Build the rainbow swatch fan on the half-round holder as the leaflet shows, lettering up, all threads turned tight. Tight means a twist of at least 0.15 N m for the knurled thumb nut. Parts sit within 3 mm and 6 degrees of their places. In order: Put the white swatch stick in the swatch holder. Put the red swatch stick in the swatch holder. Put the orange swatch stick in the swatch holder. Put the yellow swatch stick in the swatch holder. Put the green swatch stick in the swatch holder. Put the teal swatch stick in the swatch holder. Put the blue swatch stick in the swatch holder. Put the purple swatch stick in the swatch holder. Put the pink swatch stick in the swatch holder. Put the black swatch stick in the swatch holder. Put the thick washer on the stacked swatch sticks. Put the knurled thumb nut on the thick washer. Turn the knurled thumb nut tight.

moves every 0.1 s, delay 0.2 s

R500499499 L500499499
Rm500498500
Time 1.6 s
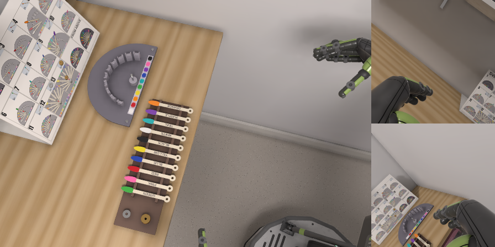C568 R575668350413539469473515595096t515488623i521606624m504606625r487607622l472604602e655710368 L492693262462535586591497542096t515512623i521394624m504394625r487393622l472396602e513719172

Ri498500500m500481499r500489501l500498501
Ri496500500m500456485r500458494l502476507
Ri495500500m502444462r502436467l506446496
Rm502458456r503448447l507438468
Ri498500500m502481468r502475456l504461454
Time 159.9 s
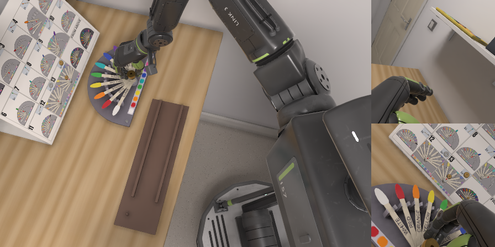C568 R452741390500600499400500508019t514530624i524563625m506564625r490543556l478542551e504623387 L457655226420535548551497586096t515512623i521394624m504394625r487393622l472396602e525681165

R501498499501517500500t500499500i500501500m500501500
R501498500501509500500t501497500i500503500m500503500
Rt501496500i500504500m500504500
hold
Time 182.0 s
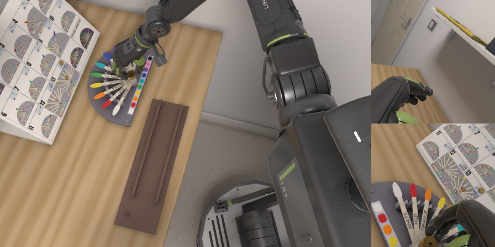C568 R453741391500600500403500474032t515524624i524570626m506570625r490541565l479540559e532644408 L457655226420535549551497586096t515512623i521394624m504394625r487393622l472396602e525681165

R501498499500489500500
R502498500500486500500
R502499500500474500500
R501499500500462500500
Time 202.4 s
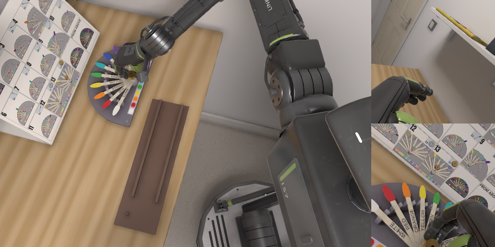C568 R452742390501600499404501529018t510531623i524562624m506564624r490542556l478542551e534651409 L457655226420535548551497586096t515512623i521394624m504394625r487393622l472396602e525681165

Rt513531487
hold
Rt511524492i499496499m500488495
Rt504510498i500498500m500495499
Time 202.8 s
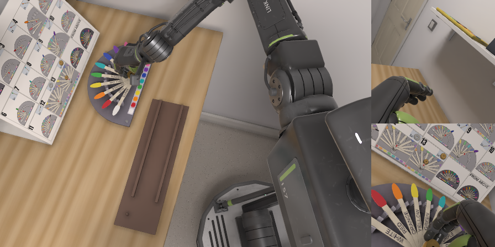C568 R452742390500600499409501541018t508531623i523561624m506565625r490543556l478542551e534653409 L457655226420535548551497586096t515512623i521394624m504394625r487393622l472396602e525681165

Rt499499500i500501500m500501500
R499497502t499498500i500503500m499503500
Rt500497499i500505500m500506500
Rm500503500
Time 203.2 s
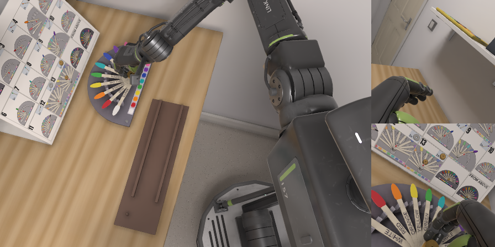C568 R452741390500600500409500541020t508528624i524562624m506564625r490543556l478542551e534653409 L457655226420535549551497586096t515512623i521394624m504394625r487393622l472396602e525681165

Rt500500499i500501500
Ri500499500
hold
Ri500499500
hold
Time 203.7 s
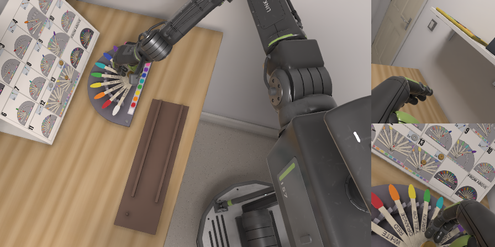C568 R451741391500600500409500541028t508525623i524566624m506569625r490543556l478542551e534653409 L457655226420535548551497586096t515512623i521394624m504394625r487393622l472396602e525681165

hold
hold
hold
R501499498
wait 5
R503499499500496500500
R505499499500489500500
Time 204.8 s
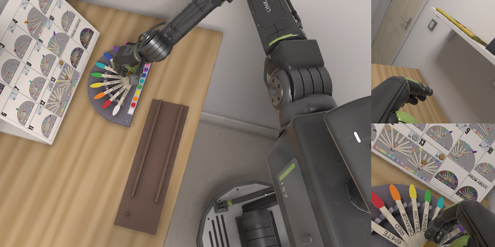C568 R451741390500600500409500541027t508525623i524565624m506568625r490543556l478542551e534654409 L457655226420535548551497586096t515512623i521394624m504394625r487393622l472396602e525681165

R504499499500479500500t501498500i500501500r500499502l500499501
R503499499500471499500t503498501i500502500m500501500r500498504l501498502
R503499500499471500500
R501498500499478501500
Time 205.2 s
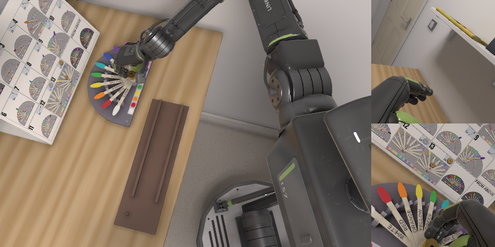C568 R452741390500600500403500525027t508525623i524565624m506568625r490543556l478542551e534650409 L457655226420535549551497586096t515512623i521394624m504394625r487393622l472396602e525681165

R501498499500484500500r500500501l500500501
R502498499500487500500r500500501l500500501
R501498500500488500500t502501500i500501501r500499503l500500503e495495498
R501498500500488500500t503501500i500502501l500500503
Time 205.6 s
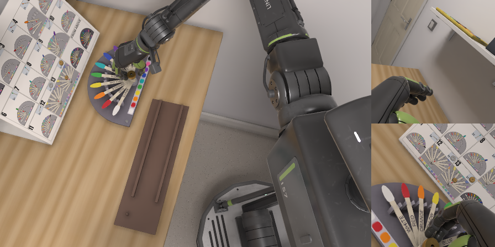C568 R453741390501600500400501491030t511523624i524567624m506569625r490541560l479540553e533645408 L457655226420535549551497586096t515512623i521394624m504394625r487393622l472396602e525681165

R502499500500487500500r500499503l500500503
R502499500500485500500t503504501i500496501m500496501r500500504l501499504
R501499498500481500500i500496500
R501499498500477500500t501504500i500496500m500496500
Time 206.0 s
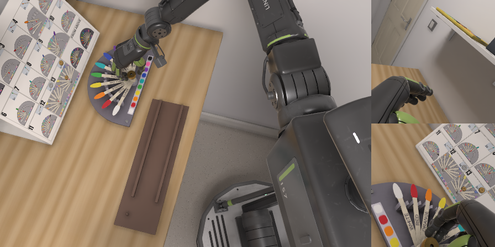C568 R453741391501600500404501473031t513524624i524569625m506569625r490540563l478540557e533645408 L457655226420535548551497586096t515512623i521394624m504394625r487393622l472396602e525681165

R501499498500478500500t500505500i500500499m500500499r500500501
R501498498500485501500t500505500
R502498498500496501500t500502500i500501500
R501499499500512500500t501510497i499494499m500494499r500500499l500501499
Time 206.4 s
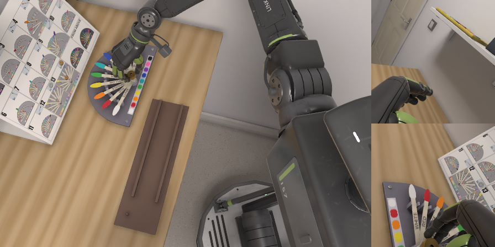C568 R452741391501600500416501445023t515528624i524566625m506566625r490541566l479539560e534653409 L457655226420535549551497586096t515512623i521394624m504394625r487393622l472396602e525681165

R500499499500522500500t502522492i498488497m500488496r500500497l500500498
R500498499500521500500t504528488i498485495m500485494l501500497
R500498499500517500500t504522492i498490497m500489496r500500497l501500497
R499498500501516500500t505523491i498490497m499488495r500500497
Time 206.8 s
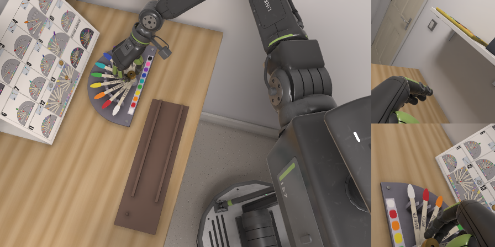C568 R453741390500600500410500456020t514531624i524564625m506566625r490540565l479539559e535650409 L457655226420535548551497586096t515512623i521394624m504394625r487393622l472396602e525681165

R499498499500516501500t507526490i498489497m499486495r500500497l500500497e498493499
R500498500500515501500t508529488i498488496m499485494r500500497
R499498500500515500500t510531487i498488496m499484493r500500497l500500498
R499498501500516500500t512530487i498489496r500501497l500501498
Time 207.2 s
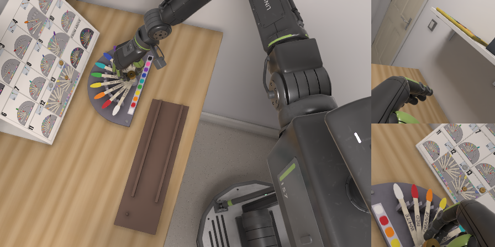C568 R453742390500600500402500478018t510531624i524562624m506565625r490540561l479539555e533646408 L457655226420535548551497586096t515512623i521394624m504394625r487393622l472396602e525681165

R500497501501520500500t513528488i498491496m499485493
R500498501501525500500t514527489i498492497m500486494r500501498l500501498
R499497502501529501500t516526490l500501499
R499497502501530501500i497493498r499501499l500501499
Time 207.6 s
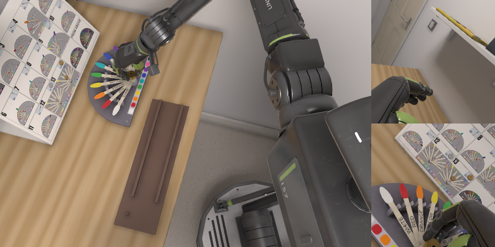C568 R453742390501600500400501502017t508532623i525560624m506566625r490541558l479540553e534648409 L457655226420535548551497586096t515512623i521394624m504394625r487393622l472396602e525681165

R499497503501523500500t515526490l500501499
R500497505501512500500t507526490i498494498m498482493r499501499l500501499
Rt494517494i499493498m498485495r500501499
Rt492506498r500501499
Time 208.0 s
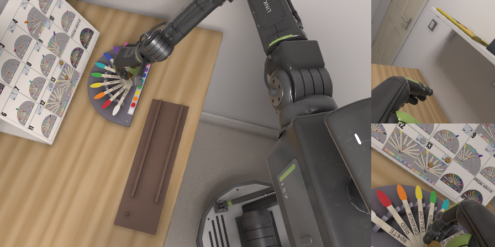C568 R451741389500600499408500538006t524540621i523557623m507565625r490542557l478541551e534653409 L457655226420535548551497586096t515512623i521394624m504394625r487393622l472396602e525681165

Rt494502500m500491497
Rt494499501i500496499m500493497r500500501l500500501
Rt492488504i500503500m500500499r500498503l501498503
Rt490476506i501510501m500508500r500498506l501498505
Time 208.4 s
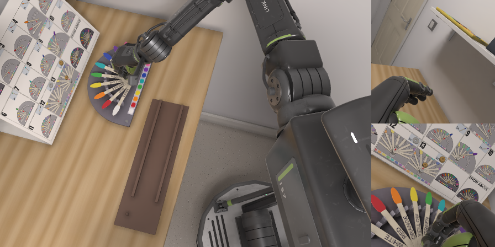C568 R450741390499600499409499541000t526551618i523557624m506560625r490543556l478542551e534654409 L457655226420535548551497586096t515512623i521394624m504394625r487393622l472396602e525681165

Rt490473507i501511501m500510501r500498508l501498507
R507501502t488469507m500509501r500499507
Rt486469506m500504501l500500504
Rt484468504l500500502
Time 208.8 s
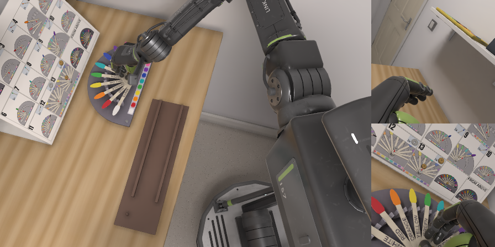C568 R450740390498600500409498541010t526543620i524567625m506568625r490540563l479539557e534653409 L457655226420535548551497586096t515512623i521394624m504394625r487393622l472396602e525681165

Rt488483500
Rt499503500
Rt504511500
Rt505512500
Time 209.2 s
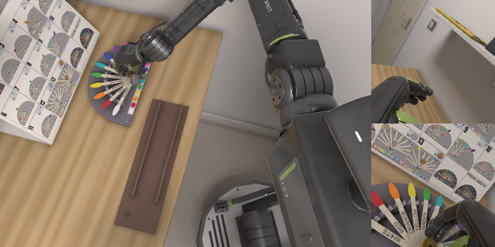C568 R452741391500600500409500542044t510511624i524569625m506570626r490540566l478539560e534653409 L457655227420535549551497586096t515512623i521394624m504394625r487393622l472396602e525681165

hold
hold
hold
hold
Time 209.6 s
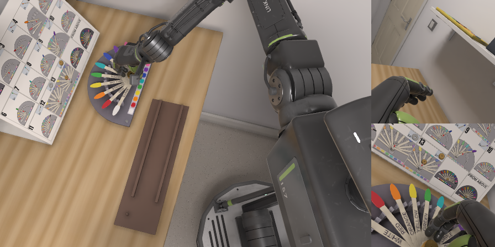C568 R452741390500600500409500542032t514523624i524569625m506570626r490540566l478539560e534653409 L457655226420535548551497586096t515512623i521394624m504394625r487393622l472396602e525681165

R502498500500497500500
R503498499500492500500
R503498499500483500500
R502499499500475500500
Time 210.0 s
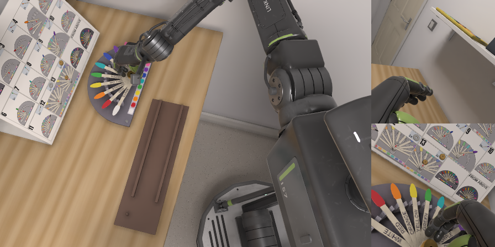C568 R452741391500600500408500538032t514524624i524569625m506570626r490540566l478539560e534653409 L457655226420535549551497586096t515512623i521394624m504394625r487393622l472396602e525681165

R502499500500472499500
R502499500500473499500t501502500i500497500m500497500
R502498500499477500500t501504500i500495500m500494500
R501498499499483501500e493489497
